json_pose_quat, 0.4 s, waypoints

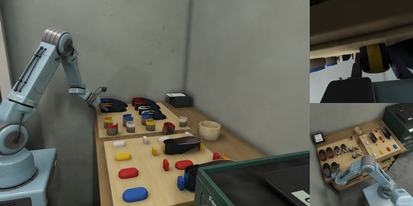R 438 374 32, 77 -1 -64, 0 100 -1, 50. Camera 357 -820 416, 29 92 -28, 96 -29 3
{"arm": {"position": [0.438, 0.374, 0.032], "rotation": [0.424, -0.004, 0.906, -0.005], "gripper": 0.050}}

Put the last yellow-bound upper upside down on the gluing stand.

{"arm": {"position": [0.439, 0.374, 0.049], "rotation": [0.425, 0.002, 0.905, -0.003], "gripper": 0.048}}
